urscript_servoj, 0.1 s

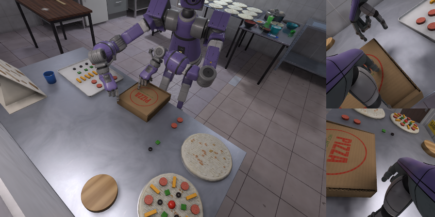R joints 70 37 -31 79 72 -87 -30, 549 -221 74, -20 -2 -98, 60 79 -14, 54, tips 15 0 124, 15 95 125, 6 43 74, -10 40 66. L joints 88 12 -87 118 35 -91 81, 377 -112 71, -10 -4 -99, -94 34 8, 67, tips 15 10 124, 15 -100 126, 6 -44 74, -10 -40 66. Torso joints 453. Base. Camera 1154 236 759, -67 -17 -72, -37 92 12
servoj([1.2237, 0.6535, -0.5427, 1.3755, 1.2609, -1.5121, -0.5192]) # right
rq_move(112) # right
set_thumb([0.015, 0.000, 0.124]) # right
set_index([0.015, 0.095, 0.125]) # right
set_middle([0.006, 0.043, 0.074]) # right
set_ring([-0.010, 0.040, 0.066]) # right
servoj([1.5397, 0.2114, -1.5141, 2.0524, 0.6117, -1.5861, 1.4215]) # left
rq_move(78) # left
set_thumb([0.015, 0.010, 0.124]) # left
set_index([0.015, -0.100, 0.126]) # left
set_middle([0.006, -0.044, 0.074]) # left
set_ring([-0.010, -0.040, 0.066]) # left
set_torso([0.453])
set_base([0.000, 0.000, 0.0000])

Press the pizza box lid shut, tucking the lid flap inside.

servoj([1.2543, 0.6894, -0.5185, 1.4044, 1.2956, -1.5704, -0.5032]) # right
rq_move(69) # right
set_thumb([0.015, -0.012, 0.123]) # right
set_index([0.015, 0.105, 0.125]) # right
set_middle([0.006, 0.043, 0.073]) # right
set_ring([-0.010, 0.041, 0.065]) # right
servoj([1.5664, 0.2119, -1.4740, 2.0787, 0.6572, -1.6255, 1.4149]) # left
rq_move(64) # left
set_thumb([0.015, 0.012, 0.123]) # left
set_index([0.015, -0.105, 0.124]) # left
